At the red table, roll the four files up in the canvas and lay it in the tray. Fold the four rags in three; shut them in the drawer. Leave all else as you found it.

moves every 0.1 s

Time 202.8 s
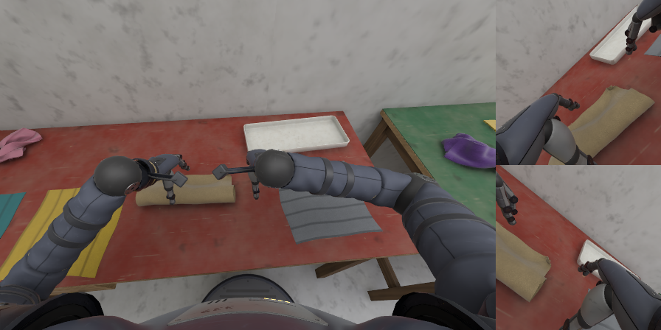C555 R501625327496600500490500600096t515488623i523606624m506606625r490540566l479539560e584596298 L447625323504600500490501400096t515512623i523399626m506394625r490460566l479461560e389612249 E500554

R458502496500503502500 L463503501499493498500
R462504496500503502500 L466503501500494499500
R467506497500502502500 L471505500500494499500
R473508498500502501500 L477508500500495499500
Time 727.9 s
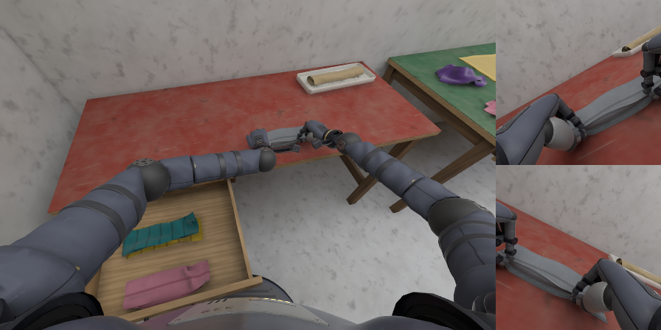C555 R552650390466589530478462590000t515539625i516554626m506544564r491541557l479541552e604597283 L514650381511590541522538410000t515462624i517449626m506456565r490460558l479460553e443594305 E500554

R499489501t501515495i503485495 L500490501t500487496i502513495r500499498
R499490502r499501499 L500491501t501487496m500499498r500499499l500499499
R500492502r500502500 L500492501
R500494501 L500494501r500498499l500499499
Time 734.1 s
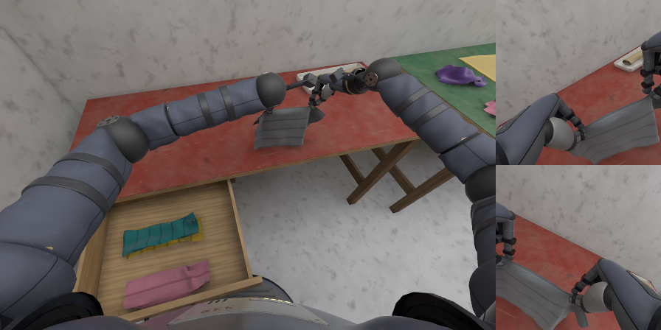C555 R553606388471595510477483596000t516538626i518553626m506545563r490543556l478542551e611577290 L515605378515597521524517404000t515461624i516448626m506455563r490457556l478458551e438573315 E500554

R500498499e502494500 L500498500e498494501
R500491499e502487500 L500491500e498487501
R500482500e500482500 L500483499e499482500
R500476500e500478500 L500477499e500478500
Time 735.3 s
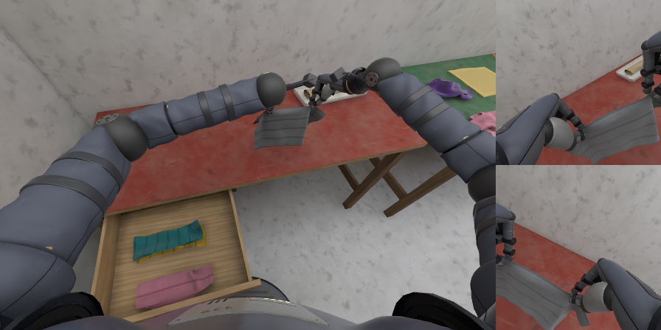C555 R553605388471595510477483596000t516538626i518553626m506545563r490543556l478542551e611576290 L515605378515596521524517404000t515461624i516448626m506455563r490457556l478458551e438572315 E500554

hold
hold
hold
hold
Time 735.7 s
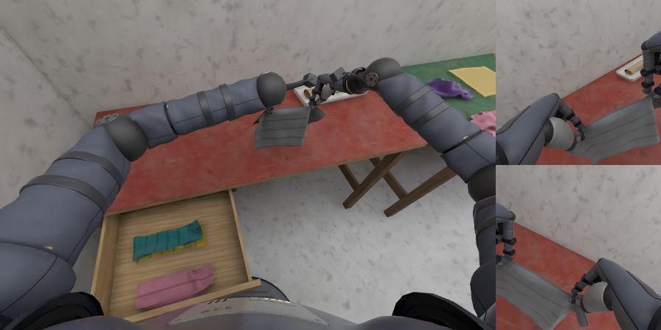C555 R553605388471595510477483596000t516538626i518553626m506545563r490543556l478542551e611576290 L515605378515597521524517404000t515461624i516448626m506455563r490457556l478458551e438572315 E500554

B500500506
B500500518
R499501500 B500500533
R496501501 L496501501 B500500547
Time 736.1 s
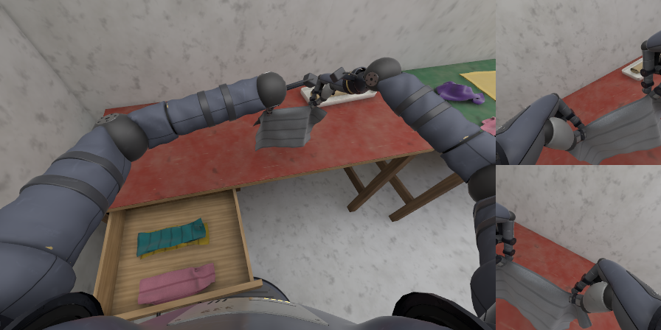C555 R553605388471595510477483596000t516538626i518553626m506545563r490543556l478542551e611576290 L515605378515597521524517404000t515461624i516448626m506455563r490457556l478458551e437572315 E500554

L495501501500500499500 B500500558
B500500566
B500500570
R499500499 B500500571
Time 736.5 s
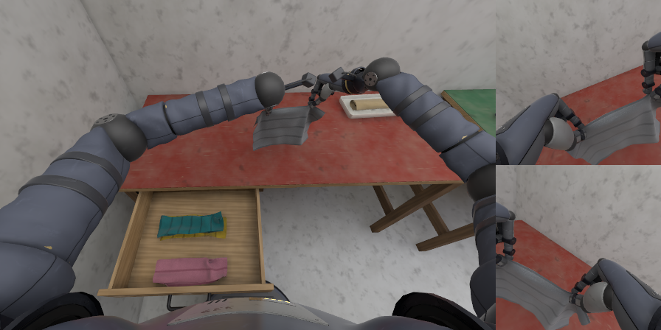C555 R553605388471595509477483596000t516538626i518552626m506545563r490543556l478542551e611576290 L515605378516596521524517404000t515461624i516448626m506455563r490457556l478458551e438572315 E500554

B500500569
R500500499500499500500 L500500499 B500500563
B500500555
B500500543
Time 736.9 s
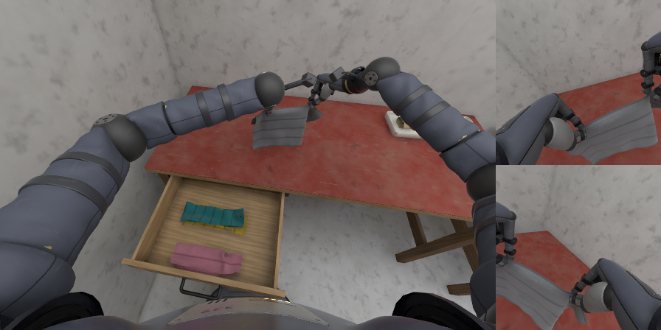C555 R553605388471595509476484596000t516538626i518552626m506545563r490543556l478542551e611576290 L515605378516596521524517404000t515461624i516448626m506455563r490457556l478458551e438572315 E500554

R502501499 B500500530
L503501499 B500500515
R504501499 L504501499
hold
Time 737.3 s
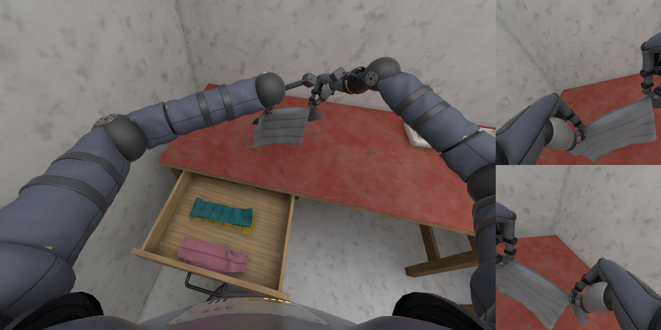C555 R553605388471595509476484596000t516538626i518552626m506545563r490543556l478542551e612576290 L515605378516596521524517404000t515461624i516448626m506455563r490457556l478458551e438572315 E500554

hold
R499501500500501500500
hold
hold
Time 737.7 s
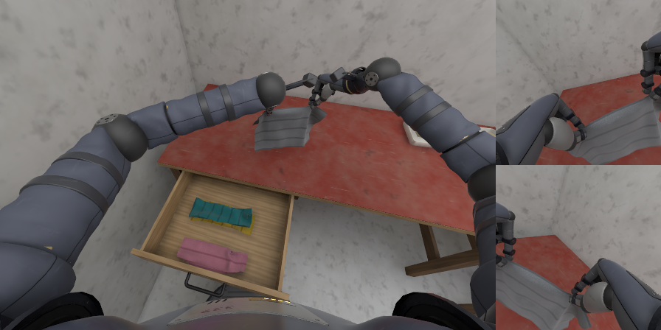C555 R553605388471595509477483596000t516538626i518552626m506545563r490543556l478542551e611576290 L515605378516596521524517404000t515461624i516448626m506455563r490457556l478458551e438572315 E500554

hold
hold
hold
hold
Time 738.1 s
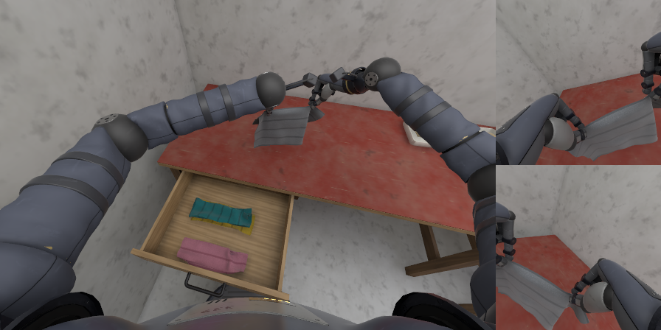C555 R553605388471595509477483596000t516538626i518552626m506545563r490543556l478542551e611576290 L515605378516596521524517404000t515461624i516448626m506455563r490457556l478458551e438572315 E500554

hold
hold
hold
hold
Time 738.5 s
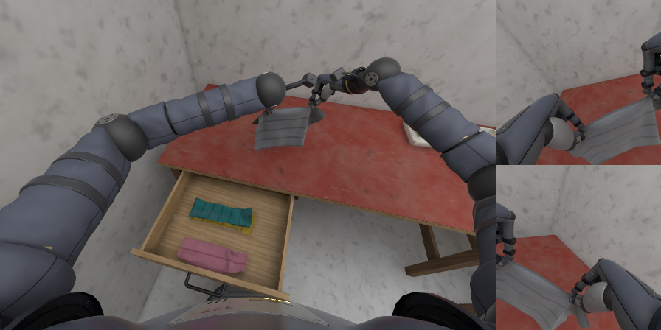C555 R553605388471595509477483596000t516538626i518552626m506545563r490543556l478542551e611576290 L515605378516596521524517404000t515461624i516448626m506455563r490457556l478458551e438572315 E500554

hold
hold
hold
hold
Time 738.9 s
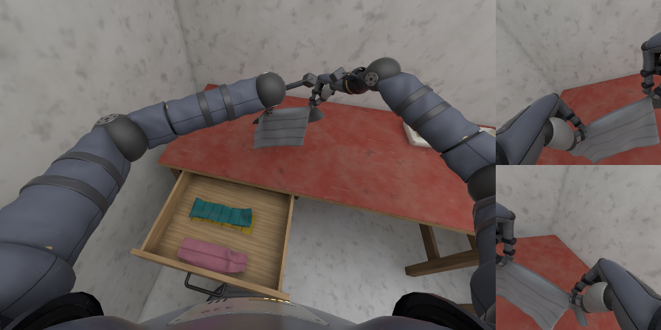C555 R553605388471595509477483596000t516538626i518552626m506545563r490543556l478542551e611576290 L515605378516596521524517404000t515461624i516448626m506455563r490457556l478458551e438572315 E500554

hold
hold
hold
hold
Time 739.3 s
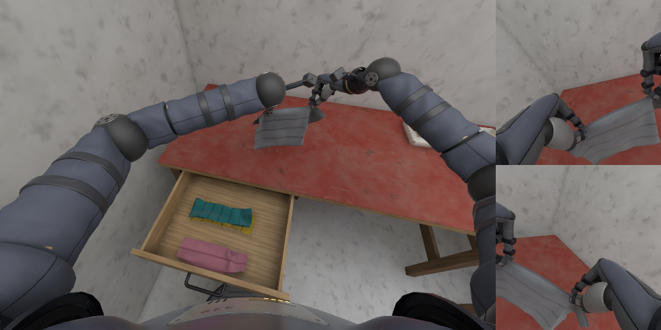C555 R553605388471595509477483596000t516538626i518552626m506545563r490543556l478542551e611576290 L515605378516596521524517404000t515461624i516448626m506455563r490457556l478458551e438572315 E500554

hold
hold
hold
hold
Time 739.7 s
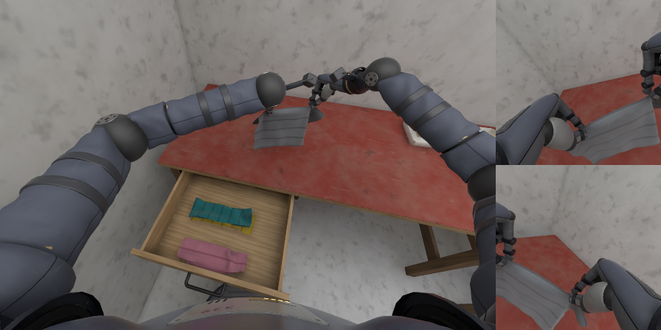C555 R553605388471595509477483596000t516538626i518552626m506545563r490543556l478542551e611576290 L515605378516596521524517404000t515461624i516448626m506455563r490457556l478458551e438572315 E500554

hold
hold
hold
hold
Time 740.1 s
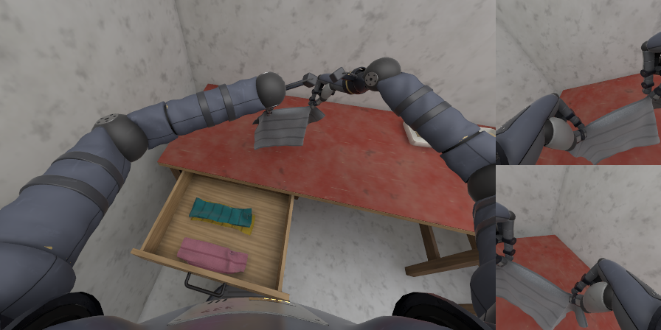C555 R553605388471595509477483596000t516538626i518552626m506545563r490543556l478542551e611576290 L515605378516596521524517404000t515461624i516448626m506455563r490457556l478458551e438572315 E500554

hold
hold
B496500500
B485500500
B473500500
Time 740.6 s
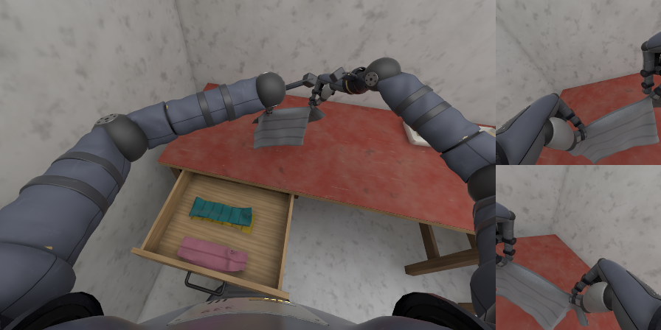C555 R553606387471595509477484596000t516538626i518552626m506545563r490543556l478542551e611576289 L515606378516597521524517404000t515461624i516448626m506455563r490457556l478458551e438572313 E500554

B468500500
B475500500
hold
hold
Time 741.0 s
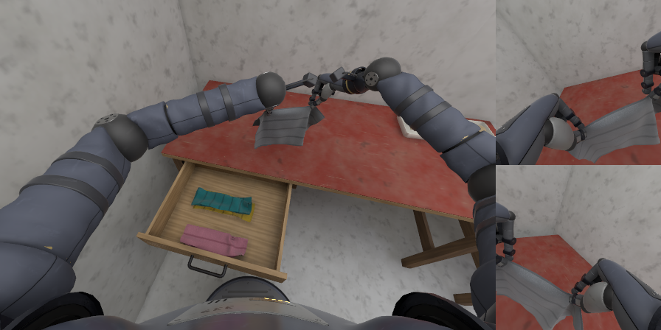C554 R553604389471595511477482596000t516538626i518552626m506545563r490543556l478542551e611576294 L515604379516596522524518405000t515461624i516448626m506455563r490457556l478458551e438572319 E500554

hold
hold
hold
hold
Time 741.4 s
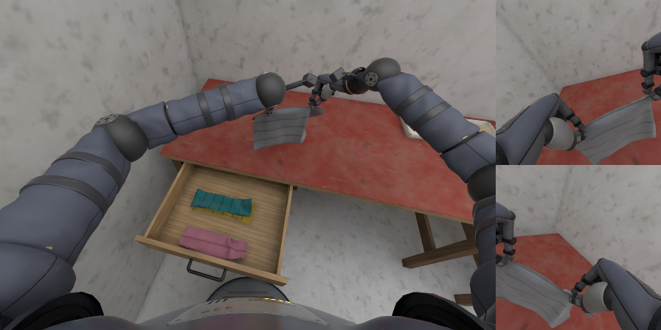C555 R553606387471595509477484596000t516538626i518552626m506545563r490543556l478542551e611576289 L515606378516597521524517404000t515461624i516448626m506455563r490457556l478458551e438572314 E500554

hold
hold
hold
hold
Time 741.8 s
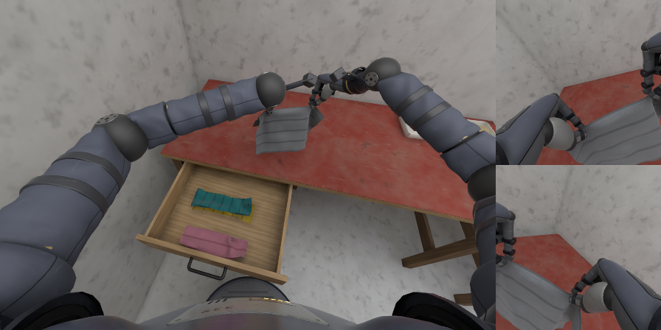C555 R553605388471595509477484596000t516538626i518552626m506545563r490543556l478542551e611576290 L515605378516596521524517404000t515461624i516448626m506455563r490457556l478458551e438572315 E500554

hold
R496500495500501500500 L496500496500501500500
R492502494500502500500 L492502496500502500500
R487505492500503500500 L487505496500503500500
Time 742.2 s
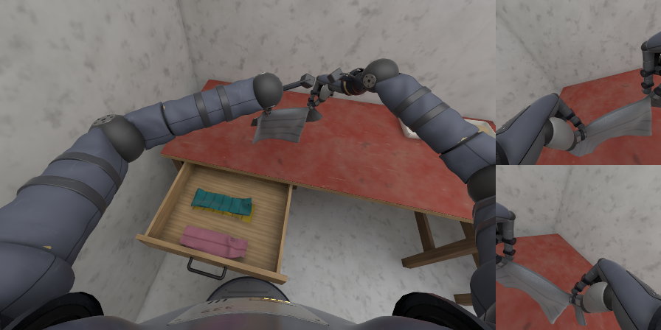C555 R552606387471595510478483596000t516538626i518552626m506545563r490543556l478542551e611577291 L513605378516596521522517404000t515461624i516448626m506455563r490457556l478458551e436572315 E500554

R482505489500504500500 L482507495500504500500
R477506485500505500500 L477507493499505500500
R474507482500506500500 L474507491499506500500
R472508481499506500500 L473507490500507499500
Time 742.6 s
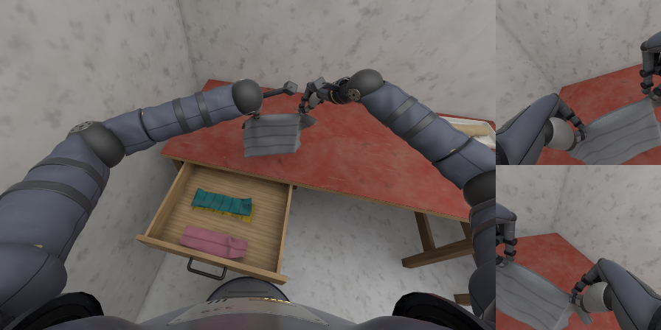C555 R543608381472595512485483598000t516538626i518552626m506545563r490543556l478542551e611579289 L504608375517597519515517403000t515461624i516448626m506455563r490457556l478458551e424575312 E500554

R472508481499506500500 L473508490499507499500e465501489
R472508482499506500500 L472509491499507500500e467499488
R473508482500507500500 L472509491499506500500e467500486
R473508482500507500500 L473509491499506500500
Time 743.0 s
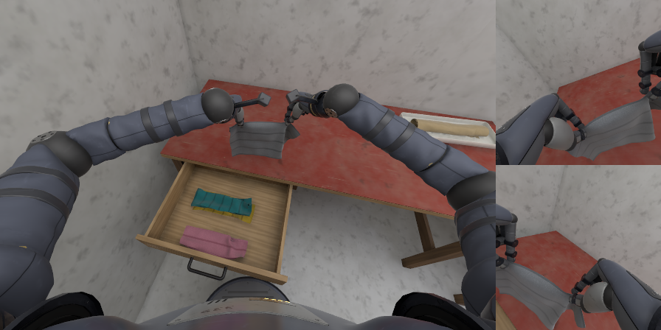C555 R531611372473595514495484599000t516538626i518552626m506545563r490543556l478542551e607584290 L492612370520597517505516401000t515461624i516448626m506455563r490457556l478458551e409575306 E500554

R472508481499506500500 L473508491500507500500
R472508481499506500500 L473508491500507500500
R472508482500506500500 L473509491499506500500
R473508482500506500500e480510508 L473509490499506500500
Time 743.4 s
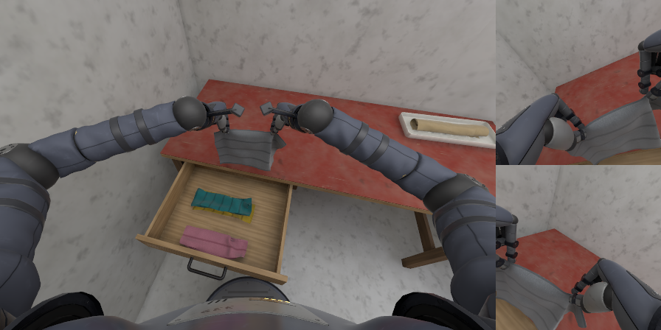C555 R518614365474595516505485599000t516538626i518552626m506545563r490543556l478542551e599590293 L481615366521597514496515401000t515461624i516448626m506455563r490457556l478458551e396576299 E500554

R473508481499506500500e478509509 L473508491499506500500
R473507481499507500500 L473508491499507500500
R472508482499507499500 L473508490499507499500e475492479
R472508482500506499500 L472509490500506499500e477490479
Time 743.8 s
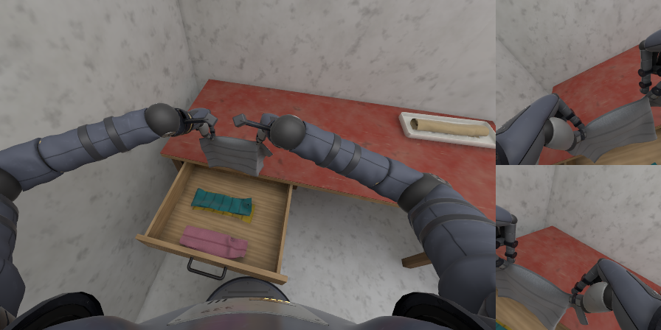C555 R506617357476596518515486598000t516538626i518552626m506545563r490543556l478542551e588595297 L469618362523597511486514402000t515461624i516448626m506455563r490457556l478458551e385573290 E500554

R473509481500506500500 L473508491500506500500e479491479
R475510479499505500500 L475510488499506500500e482495479
R478511478499505500500 L478512485499505500500
R482513476499504500500 L482513481499504500500
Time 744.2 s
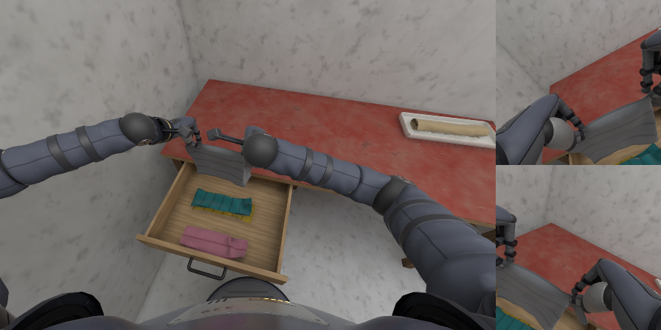C555 R496621348478596519523486596000t516538626i518552626m506545563r490543556l478542551e577600298 L458622357524597508477514404000t515461624i516448626m506455563r490457556l478458551e376571280 E500554

R485515474498502500500 L486515477498503500500
R489517473498501501500 L489517474498501501500
R491517473498500501500e495511491 L492517473498500501500
R493518472498500500500e496510492 L493517473498500501500
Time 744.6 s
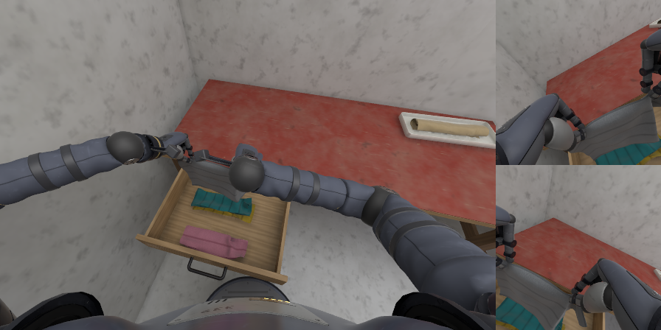C555 R490628336477596517525489596000t516538626i518552626m506545563r490543556l478542551e573606294 L452629346523597505475511404000t515461624i516448626m506455563r490457556l478458551e371571272 E500554

R493518472498500500500e495511491 L493518472498500500500
R493518472498500501500e495512489 L493518472498500500500
R493517473498500501500 L493518473498500501500
R493518472498500500500 L493518473497500501500
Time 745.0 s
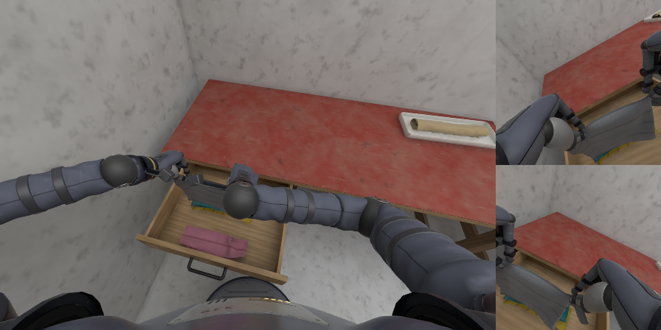C555 R487635324477596514526492596000t516538626i518552626m506545563r490543556l478542551e571611290 L449636334522597503475508404000t515461624i516448626m506455563r490457556l478458551e368571264 E500554

R493518473498500500500 L493518472
R493518473497500501500 L493518472497500500500
R492518472497500501500e494510489 L493518472497500501500
R493518473497500501500 L493517473497500501500
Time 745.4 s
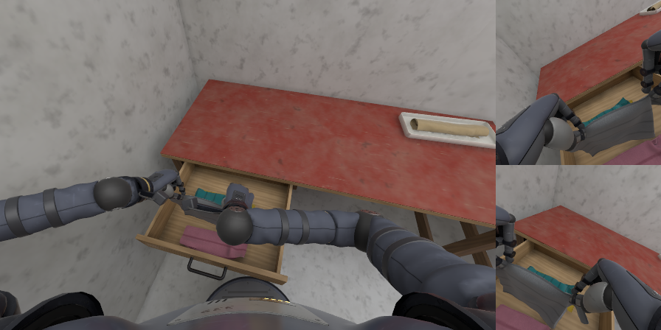C555 R484643311476596511526496597000t516538626i518552626m506545563r490543556l478542551e568616284 L446644321521598499475504403000t515461624i516448626m506455563r490457556l478458551e366570257 E500554

R494517474 L494517474
R494515476498500500500 L494515477498500501500
R495513480498500500500 L495513480498500501500
R496510486498500500500 L496510485498500500500
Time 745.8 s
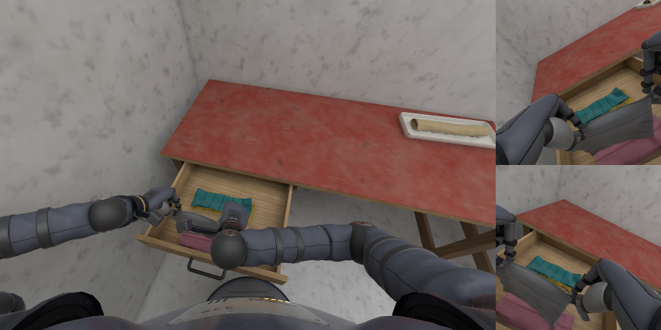C555 R481649301475597508526499597000t516538626i518552626m506545563r490543556l478542551e565620279 L443650311520598496475501403000t515461624i516448626m506455563r490457556l478458551e364569252 E500554

R498507491 L498507490
R499504495 L499504496
hold
L500501500
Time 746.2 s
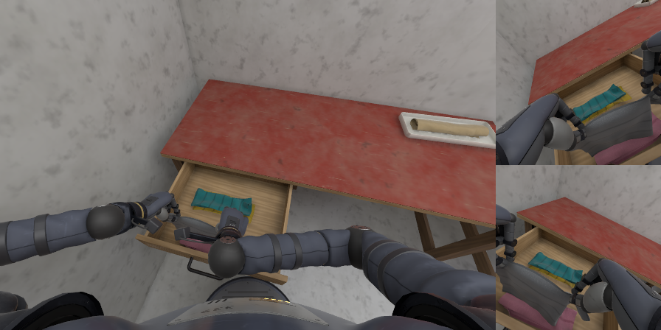C555 R480651298475597507526500597000t516538626i518552626m506545563r490543556l478542551e564621277 L443652308521598495475500403000t515461624i516448626m506455563r490457556l478458551e364569251 E500554

hold
hold
hold
hold
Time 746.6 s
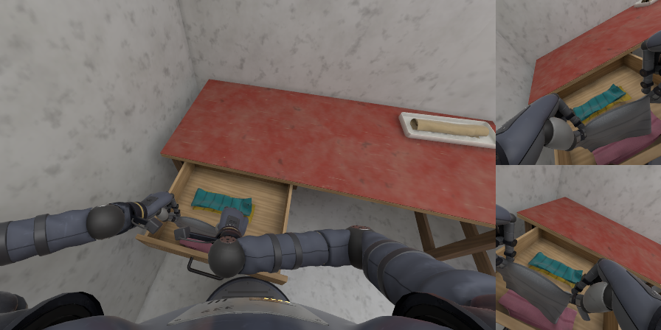C555 R480651298475597507526500597000t516538626i518552626m506545563r490543556l478542551e565621277 L443652308521598495475500403000t515461624i516448626m506455563r490457556l478458551e364569251 E500554

hold
hold
hold
hold
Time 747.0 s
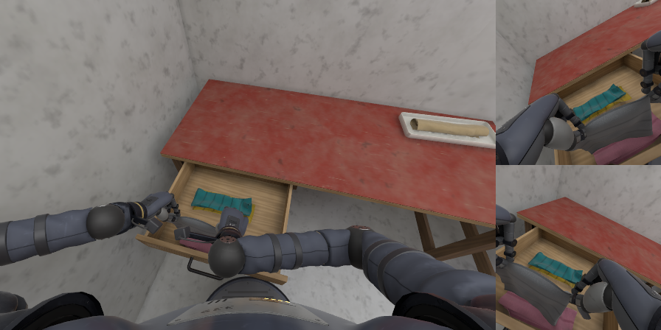C555 R480651298475597507526500597000t516538626i518552626m506545563r490543556l478542551e564621277 L443652308521598495475500403000t515461624i516448626m506455563r490457556l478458551e364569251 E500554

hold
hold
hold
hold
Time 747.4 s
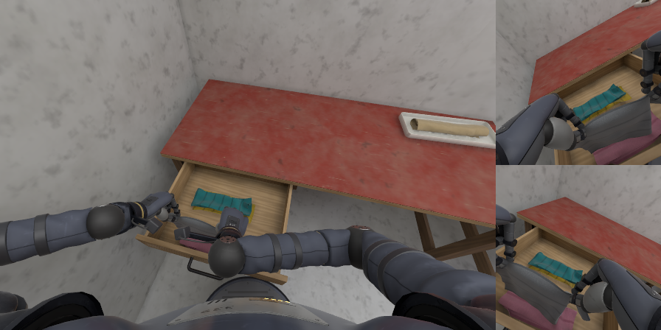C555 R480651298475597507526500597000t516538626i518552626m506545563r490543556l478542551e564621277 L443652308521598495475500403000t515461624i516448626m506455563r490457556l478458551e364569251 E500554

hold
hold
hold
hold
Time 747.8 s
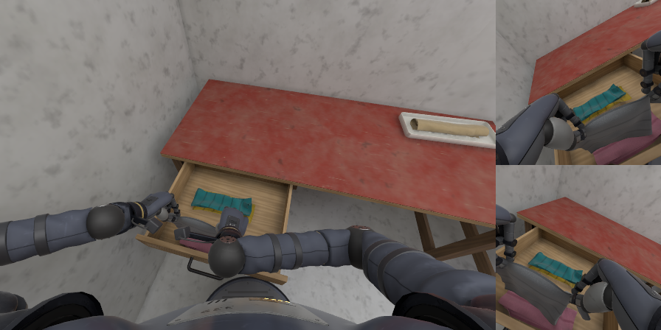C555 R480651298475597507526500597000t516538626i518552626m506545563r490543556l478542551e565621277 L443652308521598495475500403000t515461624i516448626m506455563r490457556l478458551e364569251 E500554

hold
hold
hold
R503502500 L503501500
R507504499e509498501 L507502499
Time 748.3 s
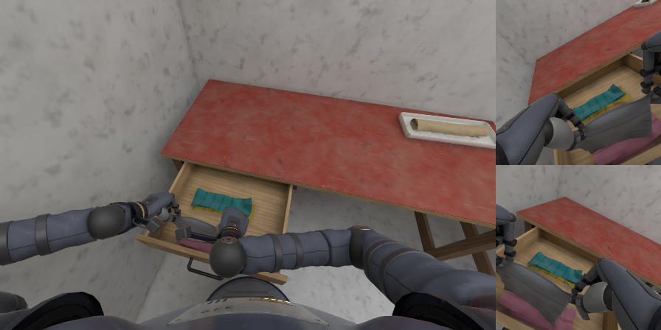C555 R481651298476597507526500597000t516538626i518552626m506545563r490543556l478542551e565621277 L443652308521598495475500403000t515461624i516448626m506455563r490457556l478458551e364569251 E500554

R513507499e515497500 L513503499
R515509499500500501500e518498497 L516504499
R513516500e516500495 L513509499
R506520501 L506513501
